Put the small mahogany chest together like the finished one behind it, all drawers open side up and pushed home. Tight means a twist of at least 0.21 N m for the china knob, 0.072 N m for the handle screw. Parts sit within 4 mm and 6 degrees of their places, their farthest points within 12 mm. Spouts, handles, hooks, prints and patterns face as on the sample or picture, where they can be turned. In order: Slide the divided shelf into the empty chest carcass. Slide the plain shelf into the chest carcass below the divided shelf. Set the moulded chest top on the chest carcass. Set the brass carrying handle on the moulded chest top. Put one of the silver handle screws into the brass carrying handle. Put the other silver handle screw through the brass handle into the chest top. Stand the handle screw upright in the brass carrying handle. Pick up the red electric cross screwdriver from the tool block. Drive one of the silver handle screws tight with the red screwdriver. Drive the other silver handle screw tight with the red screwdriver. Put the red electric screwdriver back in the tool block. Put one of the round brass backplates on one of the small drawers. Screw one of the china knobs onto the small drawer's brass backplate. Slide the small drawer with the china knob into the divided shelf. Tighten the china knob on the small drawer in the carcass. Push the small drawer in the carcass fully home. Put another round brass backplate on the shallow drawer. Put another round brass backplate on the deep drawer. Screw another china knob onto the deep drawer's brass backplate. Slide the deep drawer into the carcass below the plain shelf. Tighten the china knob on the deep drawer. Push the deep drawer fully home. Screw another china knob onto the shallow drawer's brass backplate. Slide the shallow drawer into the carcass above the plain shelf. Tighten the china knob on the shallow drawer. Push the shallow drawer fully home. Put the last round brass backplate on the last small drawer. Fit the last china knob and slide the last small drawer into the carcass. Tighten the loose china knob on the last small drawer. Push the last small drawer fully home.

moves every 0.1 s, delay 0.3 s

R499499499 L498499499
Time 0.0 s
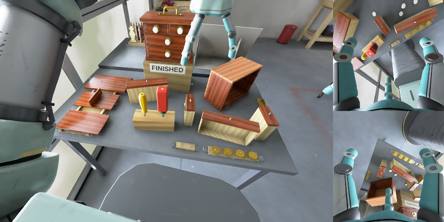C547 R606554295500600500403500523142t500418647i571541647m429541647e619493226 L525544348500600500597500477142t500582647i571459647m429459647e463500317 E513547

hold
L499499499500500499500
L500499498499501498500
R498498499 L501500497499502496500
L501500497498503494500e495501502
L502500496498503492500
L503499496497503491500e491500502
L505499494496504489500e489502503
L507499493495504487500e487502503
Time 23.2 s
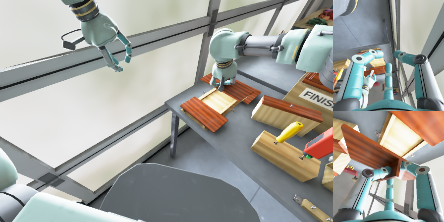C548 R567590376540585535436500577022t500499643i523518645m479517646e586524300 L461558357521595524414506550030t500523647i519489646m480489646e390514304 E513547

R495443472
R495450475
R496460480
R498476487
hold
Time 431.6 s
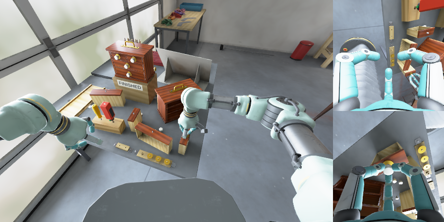C547 R525649346500600500401500484017t500483644i513508645m486508645e589581317 L427618319512595529487472595044t500530633i525485632m474485633e363576264 E496547

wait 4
R501492499
R501485499
R500476499
R500473498
R501478499
hold
R501495499
hold
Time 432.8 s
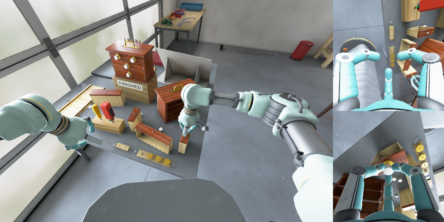C547 R525642346500600500401500484017t500483644i513509645m486508645e589575318 L427618319512595529487472595044t500530633i525485632m474485633e363576263 E496547

hold
R503498500500492500500
R505498502500483499500
R508499504500474499500
R510499505500468498500
R512500506500465496500
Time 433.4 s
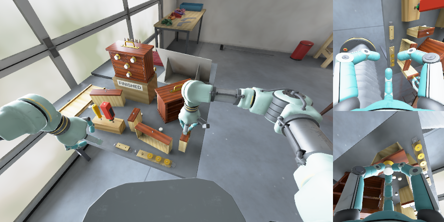C547 R526640347501600500403500477017t500483644i513509645m486508645e590575318 L427618319512595529487472595044t500530633i525485632m474485633e363576263 E496547

R512499507501463495500
R512499507501463493500
R512499507502463493500t500527482i467479470m534480469
R513499506504464492500
R514500506505464491500
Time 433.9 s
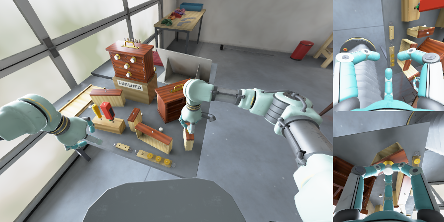C547 R529640349505600501422504437017t500483644i513509645m486508645e590576318 L427618319512595529487472595044t500530633i525485632m474485633e363576263 E496547

R515499506507464490500e504511495
R515500507508465490500e507513493
R515499507510465490500
R516500507512466490500
R516499507514467491500
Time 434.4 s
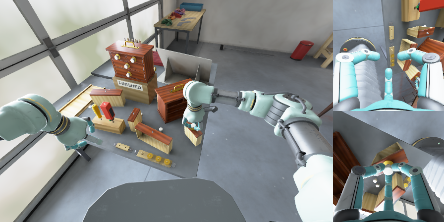C547 R535641353514598512466517408016t500483644i514508645m486508645e591579316 L427618319512595529487472595044t500530633i525485632m474485633e363576263 E496547

R516500507516468492500
R516500507518468493500
R517501507520469493500
R517501507523470495500
R518501508524471496500
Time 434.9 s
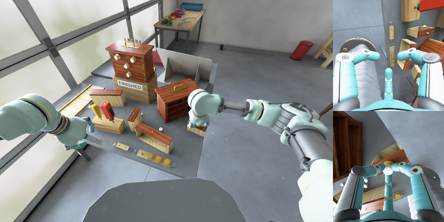C547 R541641357515591538515536408016t500483644i514508645m486508645e600585309 L427618319512595529487472595044t500530633i525485632m474485633e363576263 E496547

R518502509526473499500
R518502510527474500500
R518502510529476502500
R517502510530477504500
R516502509528480506500
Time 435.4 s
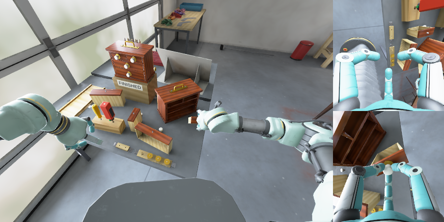C547 R548642362498573568551559438016t500483644i514508645m486508644e616590294 L427618319512595529487472595044t500530633i525485632m474485633e363576264 E496547

R514503508526483506500
R512503507523486506500
R509503506521489506500
R507502506518492506500e496530475
R506502506516494506500e491533477
